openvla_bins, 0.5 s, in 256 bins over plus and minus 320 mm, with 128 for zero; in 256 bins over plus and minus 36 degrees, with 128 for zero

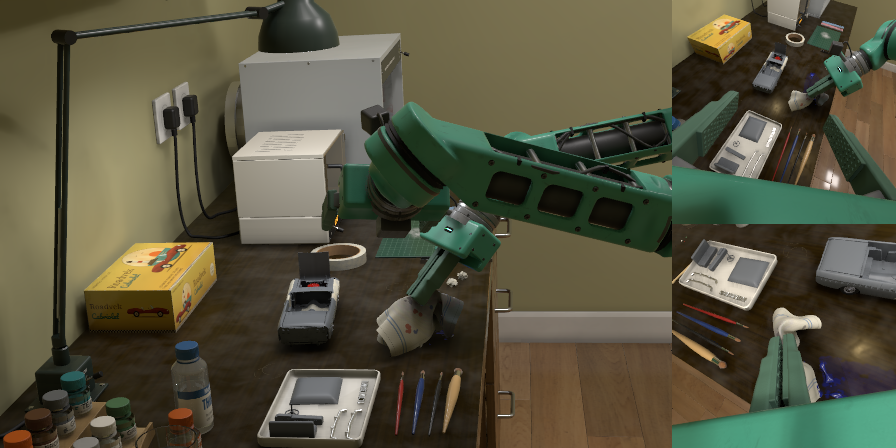R 106 111 1465, -60 80 -9, -45 -24 86, 2. L 47 -5 1223, -12 25 96, 99 2 11, 104. Base. Camera 606, -7 -95 -29

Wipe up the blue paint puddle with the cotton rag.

129 141 146 129 142 131 13 128 128 128 128 128 128 255 128 128 128
